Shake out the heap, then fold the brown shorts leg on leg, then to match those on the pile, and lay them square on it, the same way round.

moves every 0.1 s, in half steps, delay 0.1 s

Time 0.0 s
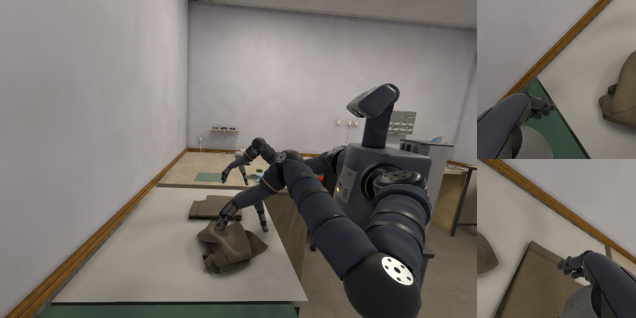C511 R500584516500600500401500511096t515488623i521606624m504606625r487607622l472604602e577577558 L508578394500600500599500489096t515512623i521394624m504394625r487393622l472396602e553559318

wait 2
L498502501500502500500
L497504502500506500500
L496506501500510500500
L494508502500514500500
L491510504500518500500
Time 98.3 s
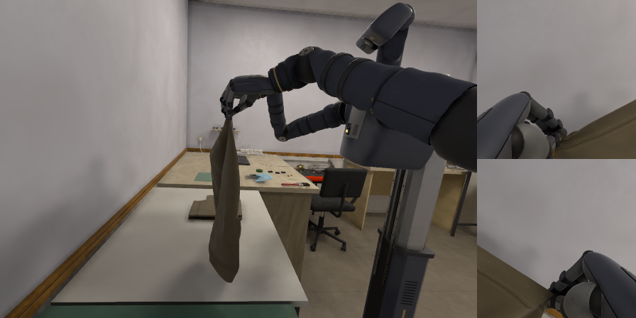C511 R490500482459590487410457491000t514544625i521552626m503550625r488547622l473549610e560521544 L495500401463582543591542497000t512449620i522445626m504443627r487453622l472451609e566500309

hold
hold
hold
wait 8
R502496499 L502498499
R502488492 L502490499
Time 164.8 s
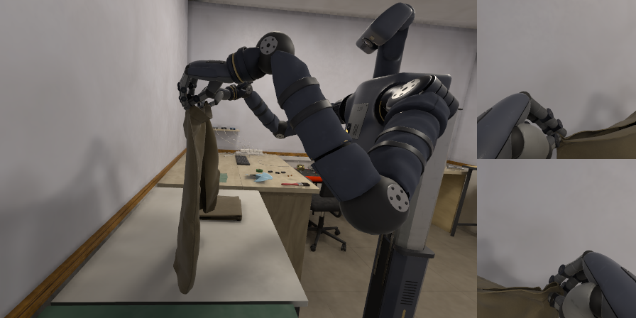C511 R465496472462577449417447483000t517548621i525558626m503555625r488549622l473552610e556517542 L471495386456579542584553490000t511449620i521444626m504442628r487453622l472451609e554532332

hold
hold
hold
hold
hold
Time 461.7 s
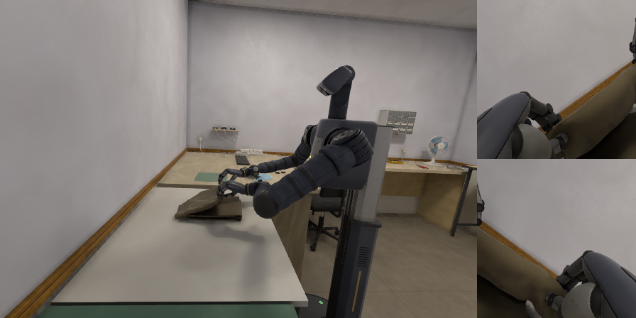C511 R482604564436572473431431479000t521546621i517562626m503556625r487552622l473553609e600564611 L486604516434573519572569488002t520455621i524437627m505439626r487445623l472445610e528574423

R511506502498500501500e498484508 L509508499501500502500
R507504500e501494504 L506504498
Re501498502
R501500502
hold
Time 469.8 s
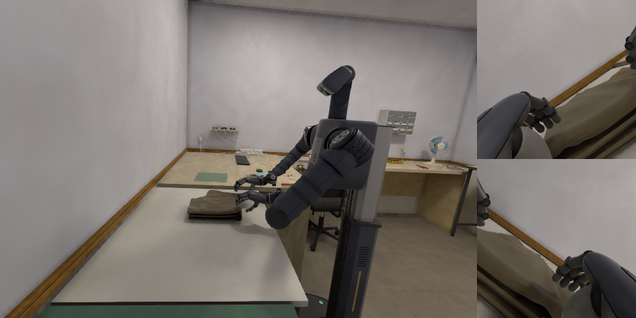C511 R510616566442578477424438481052t515513624i521580625m504580625r487581622l473583609e610548618 L512616518440578517578562491052t515487624i521420625m504420625r487420622l472417610e539585429

R504494502505506479500 L503494498497494478500
R504496502504504478500 L504496499497494478500e497498507
R501496502504504478500 L504496499498496479500
R501498502505504479500 L503496501498496479500
R501498502505506479500 L500498500497494478500
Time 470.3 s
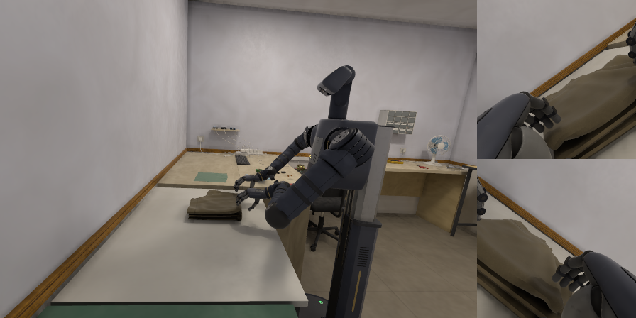C511 R511615566458589483413455482052t515513624i521580625m504580625r487581622l473583609e606541621 L514615517456589513589545493052t515487624i521420625m504420625r487420622l472417610e539585430

R500498500505506479500 L500498500497494478500
R499498498505504482500e475478505 L500500500498496482500
R501500497503502486500e472476505 L500500500499498488500
R499502503502502492500 L499502498500498493500
R501506502 L499506498
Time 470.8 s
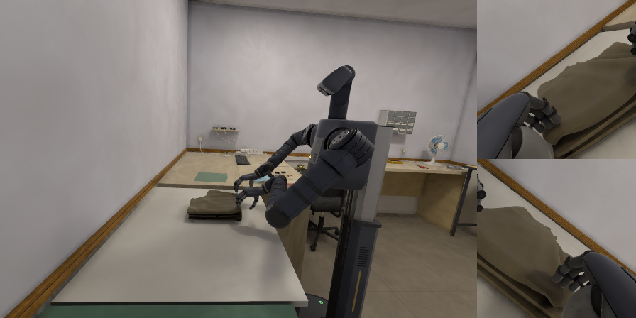C511 R511615567470595488407468484052t515513624i521580625m504580625r487581622l473583609e600536622 L514615517469595510595532496052t515487624i521420625m504420625r487420622l472417610e540586431

R503512501 L500512500
R500518500 L500518500
R498522501 L500520500
R499522498502500499500 L500522500e502500499
R501522497 L500522500
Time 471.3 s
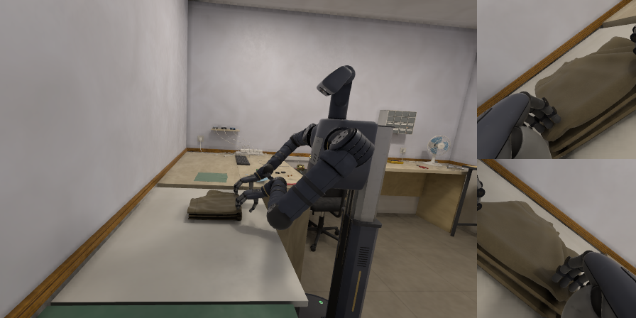C511 R511620567471595488406469484052t515513624i521580625m504580625r487581622l473583609e599539621 L514620517469595510595531496052t515487624i521420625m504420625r487420622l472417610e541587431

R500520500500500500500 L500520500
R500514500 L500516500
R500510500 L499512498499500498500
Lm501500501
Ri500500501m500500501
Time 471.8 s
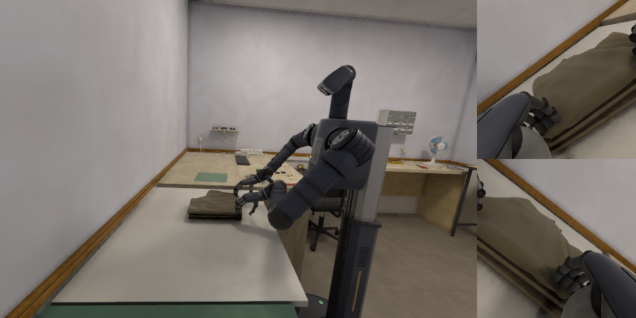C511 R511623567470595488407468484052t515513624i521580625m504580625r487581622l473583609e599541621 L514622517469594510595532496052t515487624i521420625m504419625r487419622l472417610e542587431

Li501500501
Ri500501501 L500508500
R501508502i500501500m501501501
L498508501
R498508501
Li499500500
R500504500m500500501 L498504501
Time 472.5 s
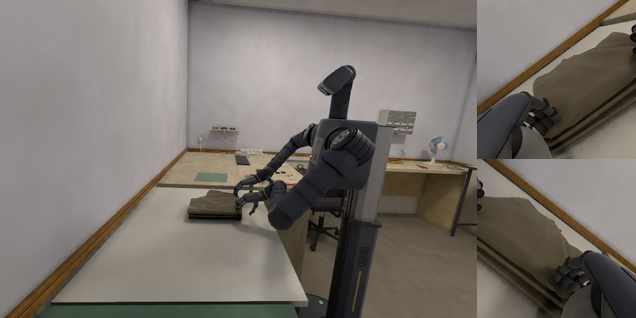C511 R511623567470595488407468484052t515513624i521580626m504580625r487581622l473583609e599541621 L514622517468594510595532496053t515487624i521420626m504419625r487419622l472417610e542587431

R500496500e493484500 L498494501e499488498
R500482500e493472500 L497480499m500501500e499472498
R498464501e497460499 L497466499e499460498
R502452499e500454500 L500452500m499501500e499456498
R502444499e501448502 L502444499e497454499
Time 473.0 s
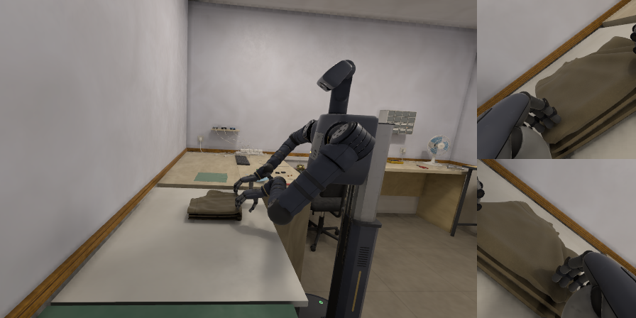C511 R511616567471595488406469484053t515513624i521581626m504581626r487581622l473583609e598533621 L514615517469595510595531496052t515487624i521420626m504420625r487419622l472417610e541580431

R500450500m500500499e500454500 L502450499m499500500e497456499
R500458500e500458500 L500458500m500499500e500460500
R499460498e500460500 L498460501e500460500
R500460500e500460500 L500460500e500460500
R500460500e500460500 L500460500e500460500
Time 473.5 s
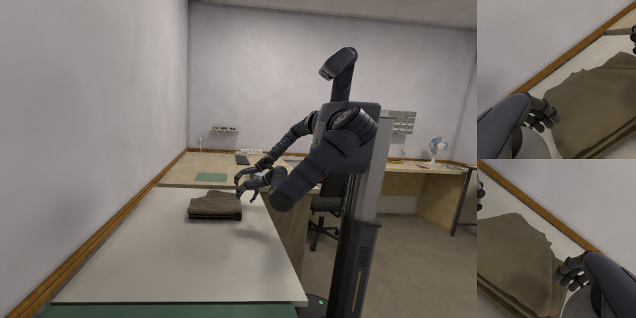C511 R511603567471595488406469484052t515513624i521581626m504581625r487581622l473583609e598521621 L514603517470595510595531496052t515487624i521420626m504419626r487419622l472417610e541568431

R500462500e500462500 L502462499e502460499
R500460500e500460500 L500462500e502458499
R500458500e500458500 L500458500e500458500
R500460500e500460500 L500460500e500460500
R500464500e499464498 L500464500e502460499
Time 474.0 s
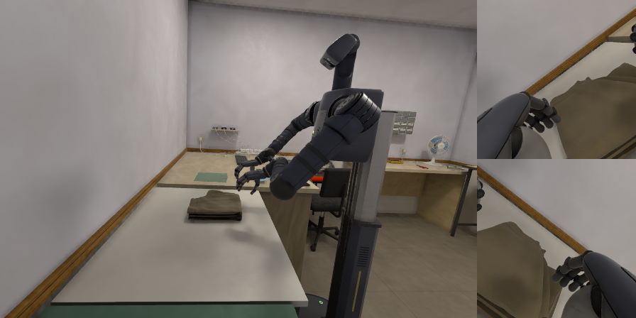C511 R511592567471595488406469484052t515513624i521581626m504581625r487581622l473583609e599510621 L514592517470595510595531496052t515487624i521420626m504419626r487419622l472417610e541557431

R500474500e498470497 L500474500e503462498
R502488499 L500486500e502478499
R501498497
hold
L500498500
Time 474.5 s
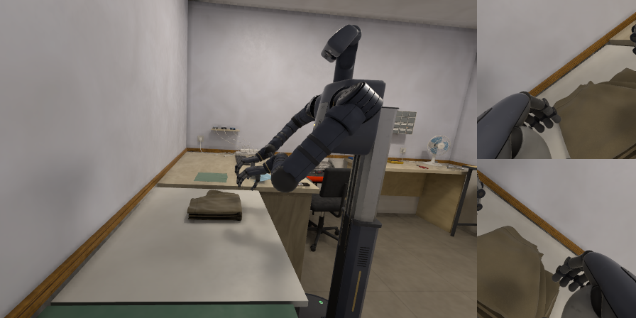C511 R511589567471595488406469484052t515513624i521581626m504581625r487581622l473583609e598506621 L514589517470595510595531496052t515487624i521420626m504419626r487419622l472417610e542552431

hold
hold
R499498503 L499496498
R498498504499498503500 L498492497
R491498508499496506500 L494486495
R486498512498492508500 L490478492
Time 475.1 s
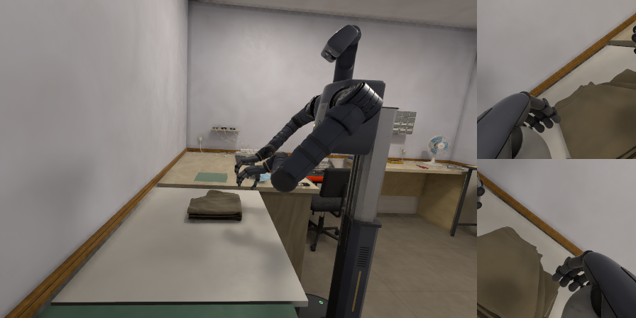C511 R510589568469594487407467483052t515513624i521581626m504581625r487581622l473583609e599506621 L514587517470595510595531496052t515487624i521420626m504419626r487419622l472417610e541552431

R482496517498490511500 L484470491
R479494522496488512500 L483464490
R480494521496488512500 L484468491
R486496515498492508500 L489476495
R488494508498492508500 L491482494e487488495
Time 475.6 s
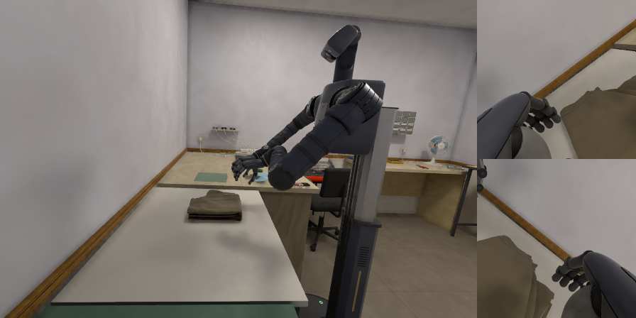C511 R505587572462590482413458475052t515513624i521581626m504581625r487581622l473583609e601509620 L510579515470595510595531496052t515487624i521420626m504419626r487419622l472417610e538549429

R487492506498492508500e525532490 L491482494
R490498514499494506500e524532489 L491482494
R486498522500494507500e493500500 L488478493
R480494523500492510500 L486472493
R477488523497488514500 L482470491
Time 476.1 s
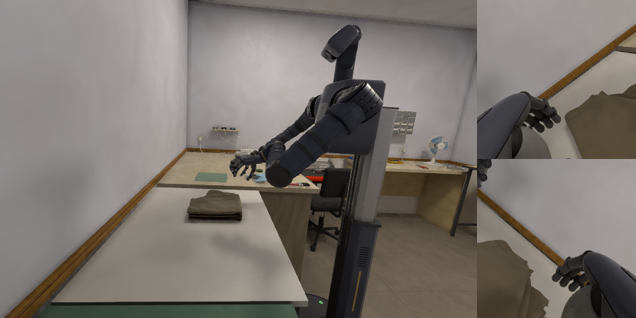C511 R501586576456587478418451469052t515513624i521581626m504581625r487581622l473583609e602511619 L507573513469595510595531496052t515487624i521420626m504419626r487419622l472417610e535546427

R475488524496486515500 L479466490
R472488526496486512500 L480464489
R471486529495484511500 L480462489
R471482529495482511500 L479464490
R469482529495482511500 L477464491e483480492
